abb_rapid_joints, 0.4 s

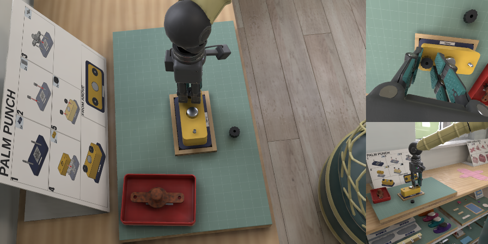R joints 129 15 45 89 -47 -64 55, 793 -7 105, -1 0 -100, 10 100 0, 28. Torso joints 457. Camera 791 509 964, 2 -45 -89, -100 1 -3
MoveAbsJ [128.5,14.5,45.3,89.3,-47.1,-64.5,54.7], vmax, fine, tool0;
g_MoveTo 27.9;
Set_torso [457.0];

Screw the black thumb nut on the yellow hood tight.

MoveAbsJ [123.4,18.8,54.0,89.6,-56.2,-69.8,8.7], vmax, fine, tool0;
